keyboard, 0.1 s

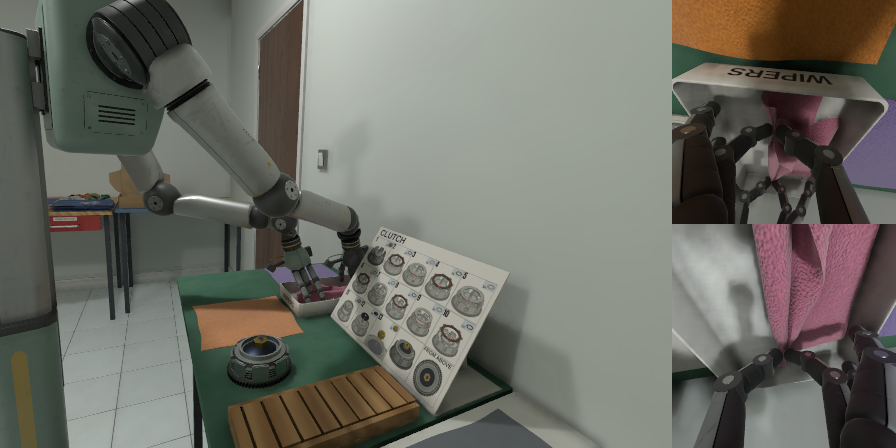R 101 416 1078, 23 95 21, -44 -9 90, 0, tips 0 -10 144, 23 78 145, 0 8 145, -23 77 145. L -68 417 1009, 30 95 7, -45 8 89, 1, tips 0 -1 143, 23 -78 145, 0 -20 145, -23 -77 145. Base. Camera 458, 1 19 98, 100 -7 0

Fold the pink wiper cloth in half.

R> a1 r8 w1 L> a1 r7 x1
